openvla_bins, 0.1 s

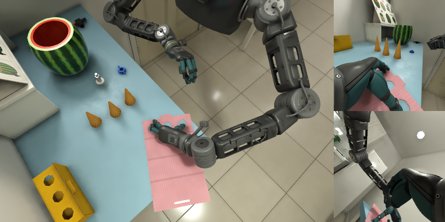R 86 -119 737, 20 97 15, 37 7 -93, 14, tips 15 32 125, 24 61 125, 6 61 125, -10 40 66. L 7 55 772, -2 -25 97, 99 9 4, 96, tips 16 12 123, 23 -106 124, 6 -105 125, -10 -40 66. Base. Camera 745, 1 -40 -92

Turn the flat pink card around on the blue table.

124 130 134 139 136 132 37 128 128 128 128 128 128 128 128 128 128 128 128 136 126 129 128 134 142 255 128 128 128 128 128 128 128 128 128 128 128 128 128 128 128
